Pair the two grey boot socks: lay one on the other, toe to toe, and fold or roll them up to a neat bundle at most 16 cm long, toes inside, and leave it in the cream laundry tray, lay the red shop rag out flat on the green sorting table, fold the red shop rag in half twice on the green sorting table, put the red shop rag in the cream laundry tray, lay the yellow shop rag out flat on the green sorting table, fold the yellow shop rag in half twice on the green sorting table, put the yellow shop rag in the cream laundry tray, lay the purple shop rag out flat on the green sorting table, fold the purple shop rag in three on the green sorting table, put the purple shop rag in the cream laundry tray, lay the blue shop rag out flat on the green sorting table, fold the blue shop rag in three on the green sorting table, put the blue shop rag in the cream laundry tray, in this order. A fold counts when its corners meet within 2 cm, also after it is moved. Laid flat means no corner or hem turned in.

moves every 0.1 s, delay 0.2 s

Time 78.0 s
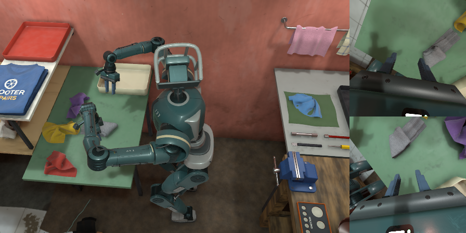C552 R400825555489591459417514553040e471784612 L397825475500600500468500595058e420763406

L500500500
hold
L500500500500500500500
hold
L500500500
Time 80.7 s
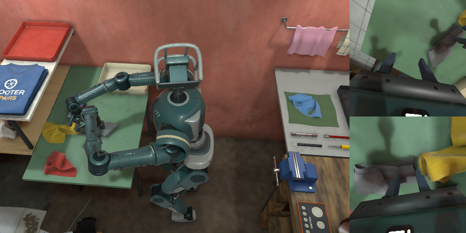C552 R360860516506600500400506507040e425793546 L398825472500600500473500596061e421763401

hold
hold
R499504502
R499509504
R499511503500500499500
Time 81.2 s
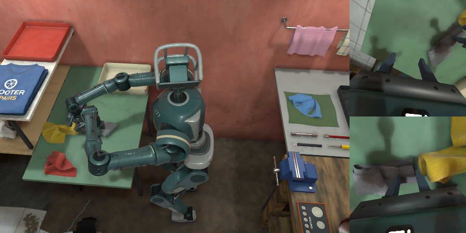C552 R360860516506600500400506507040e425794546 L398825472500600500473500596061e421763401

R500509501
R500507500
R500506500
hold
hold
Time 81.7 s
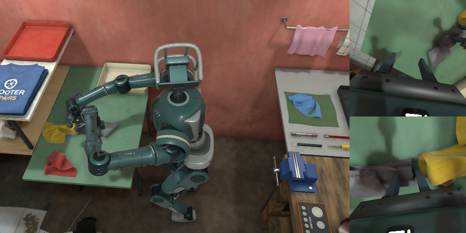C552 R360864517506600500400506507040e425796543 L398825472500600500473500596061e421763401

R501502500500500500495
R502502500500500499490
R503502500
R503503500500500499494
R503503500500500499500
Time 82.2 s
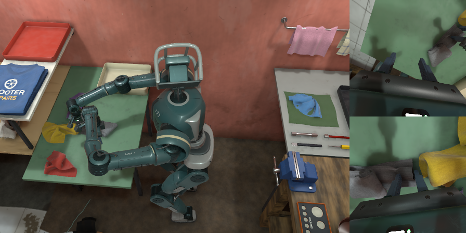C552 R360864517507600500401507507031e425796543 L398825472500600500473500596061e421763401

R503503500500500499495
R503503500500500498500
R503503500500500498495
R504503500500500498500
R503503500500500498495
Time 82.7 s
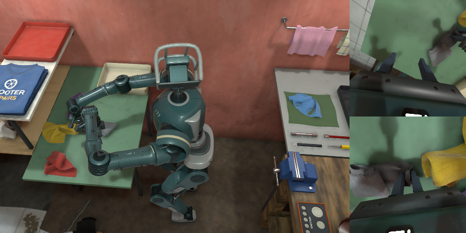C552 R361864517509600499401509507020e425796543 L398825472500600500473500596061e421763401

R504502500
R504502500500500499496
R503503500
R503502499
R503502500
